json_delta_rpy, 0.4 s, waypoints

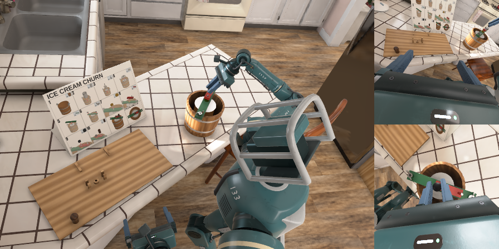R 266 -520 258, 49 21 -85, 39 -92 0, 21. L 357 166 298, 44 -77 -45, -84 -53 9, 110. Base. Camera 283 521 1150, 3 -66 -75, -97 -21 15

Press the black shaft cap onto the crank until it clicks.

{"right": {"position": {"x": -0.1, "y": -0.2, "z": -2.4}, "grip": 0.00}, "left": {"position": {"x": 0.0, "y": -0.1, "z": 0.0}}}
